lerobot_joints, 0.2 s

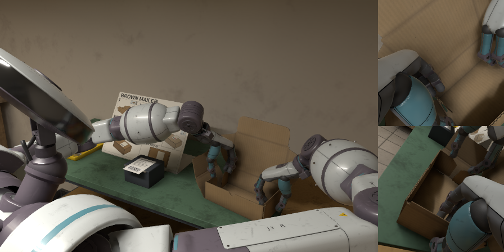R joints -37 127 66 87 135 -61 -65, 787 -260 881, 0 1 -100, 10 100 1, 38, tips 22 31 153, 30 89 155, 6 90 154. L joints 117 29 -71 103 58 -79 52, 794 -57 933, -1 -7 -100, -94 35 -2, 52, tips 22 -22 153, 30 -94 154, 6 -94 155. Torso joints 281. Base. Camera -108 -528 1470, 77 53 -34, 58 -82 3
{"right_j1.pos": -37.0, "right_j2.pos": 127.1, "right_j3.pos": 66.5, "right_j4.pos": 86.7, "right_j5.pos": 134.5, "right_j6.pos": -61.0, "right_j7.pos": -64.9, "right_grip.pos": 32, "right_thumb_x.pos": 22.3, "right_thumb_y.pos": 31.3, "right_thumb_z.pos": 152.9, "right_index_x.pos": 29.5, "right_index_y.pos": 89.2, "right_index_z.pos": 154.6, "right_middle_x.pos": 5.8, "right_middle_y.pos": 90.2, "right_middle_z.pos": 154.3, "left_j1.pos": 116.9, "left_j2.pos": 28.7, "left_j3.pos": -70.7, "left_j4.pos": 102.8, "left_j5.pos": 57.9, "left_j6.pos": -79.2, "left_j7.pos": 51.7, "left_grip.pos": 44, "left_thumb_x.pos": 21.5, "left_thumb_y.pos": -21.7, "left_thumb_z.pos": 153.2, "left_index_x.pos": 29.6, "left_index_y.pos": -94.0, "left_index_z.pos": 154.4, "left_middle_x.pos": 6.0, "left_middle_y.pos": -94.5, "left_middle_z.pos": 154.6, "t1.pos": 280.6, "forward.pos": 0.0, "left.pos": 0.0, "turn_left.pos": 0.0}

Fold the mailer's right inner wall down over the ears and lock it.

{"right_j1.pos": -37.0, "right_j2.pos": 127.1, "right_j3.pos": 66.4, "right_j4.pos": 86.7, "right_j5.pos": 134.5, "right_j6.pos": -61.0, "right_j7.pos": -64.9, "right_grip.pos": 27, "right_thumb_x.pos": 21.7, "right_thumb_y.pos": 34.3, "right_thumb_z.pos": 151.9, "right_index_x.pos": 29.5, "right_index_y.pos": 85.2, "right_index_z.pos": 154.1, "right_middle_x.pos": 5.8, "right_middle_y.pos": 88.0, "right_middle_z.pos": 154.1, "left_j1.pos": 116.8, "left_j2.pos": 28.7, "left_j3.pos": -70.6, "left_j4.pos": 102.7, "left_j5.pos": 57.8, "left_j6.pos": -79.2, "left_j7.pos": 51.7, "left_grip.pos": 49, "left_thumb_x.pos": 21.9, "left_thumb_y.pos": -20.2, "left_thumb_z.pos": 153.4, "left_index_x.pos": 29.5, "left_index_y.pos": -93.5, "left_index_z.pos": 154.4, "left_middle_x.pos": 5.2, "left_middle_y.pos": -102.5, "left_middle_z.pos": 157.4, "t1.pos": 280.3, "forward.pos": 0.0, "left.pos": 0.0, "turn_left.pos": 0.0}
